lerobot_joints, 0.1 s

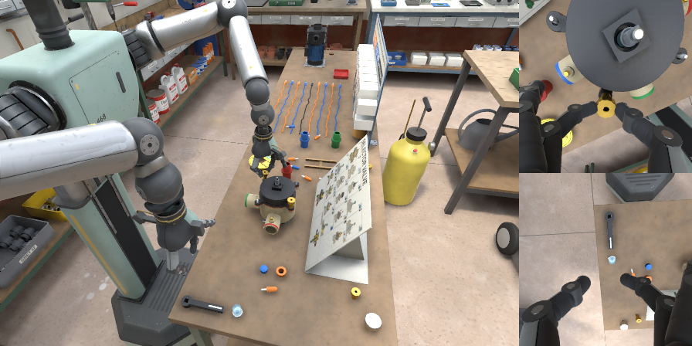R joints 123 56 -123 121 -76 12 60, 453 -299 291, 0 0 -100, -1 100 0, 36, tips 0 -28 145, 23 99 133, 0 26 147, -23 101 131. L joints 109 26 -135 102 -51 10 -143, 519 175 158, -1 -1 -100, -59 -81 1, 19, tips 0 20 144, 23 -79 145, 0 -16 145, -23 -89 140. Torso joints 820. Base. Camera 722 -619 857, -21 73 -65, 97 23 -5
{"right_j1.pos": 123.3, "right_j2.pos": 56.0, "right_j3.pos": -123.4, "right_j4.pos": 121.0, "right_j5.pos": -76.1, "right_j6.pos": 12.5, "right_j7.pos": 60.5, "right_grip.pos": 29, "right_thumb_x.pos": 0.0, "right_thumb_y.pos": -27.9, "right_thumb_z.pos": 144.9, "right_index_x.pos": 23.0, "right_index_y.pos": 98.7, "right_index_z.pos": 132.6, "right_middle_x.pos": 0.0, "right_middle_y.pos": 26.1, "right_middle_z.pos": 146.7, "right_ring_x.pos": -23.0, "right_ring_y.pos": 101.0, "right_ring_z.pos": 130.7, "left_j1.pos": 108.8, "left_j2.pos": 25.6, "left_j3.pos": -134.8, "left_j4.pos": 102.3, "left_j5.pos": -50.9, "left_j6.pos": 9.6, "left_j7.pos": -142.7, "left_grip.pos": 15, "left_thumb_x.pos": 0.0, "left_thumb_y.pos": 19.9, "left_thumb_z.pos": 144.3, "left_index_x.pos": 23.0, "left_index_y.pos": -79.0, "left_index_z.pos": 144.6, "left_middle_x.pos": 0.0, "left_middle_y.pos": -16.5, "left_middle_z.pos": 145.2, "left_ring_x.pos": -23.0, "left_ring_y.pos": -88.6, "left_ring_z.pos": 140.2, "t1.pos": 819.7, "forward.pos": 0.0, "left.pos": 0.0, "turn_left.pos": 0.0}

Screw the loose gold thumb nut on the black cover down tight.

{"right_j1.pos": 123.4, "right_j2.pos": 56.1, "right_j3.pos": -123.4, "right_j4.pos": 121.1, "right_j5.pos": -76.1, "right_j6.pos": 12.5, "right_j7.pos": 60.5, "right_grip.pos": 29, "right_thumb_x.pos": 0.0, "right_thumb_y.pos": -27.6, "right_thumb_z.pos": 144.8, "right_index_x.pos": 23.0, "right_index_y.pos": 102.8, "right_index_z.pos": 128.6, "right_middle_x.pos": 0.0, "right_middle_y.pos": 26.7, "right_middle_z.pos": 146.7, "right_ring_x.pos": -23.0, "right_ring_y.pos": 103.2, "right_ring_z.pos": 128.5, "left_j1.pos": 110.1, "left_j2.pos": 25.0, "left_j3.pos": -136.8, "left_j4.pos": 102.9, "left_j5.pos": -48.8, "left_j6.pos": 10.2, "left_j7.pos": -156.3, "left_grip.pos": 4, "left_thumb_x.pos": 0.0, "left_thumb_y.pos": 17.9, "left_thumb_z.pos": 143.3, "left_index_x.pos": 23.0, "left_index_y.pos": -78.7, "left_index_z.pos": 144.7, "left_middle_x.pos": 0.0, "left_middle_y.pos": -13.5, "left_middle_z.pos": 144.2, "left_ring_x.pos": -23.0, "left_ring_y.pos": -87.6, "left_ring_z.pos": 140.2, "t1.pos": 819.8, "forward.pos": 0.0, "left.pos": 0.0, "turn_left.pos": 0.0}
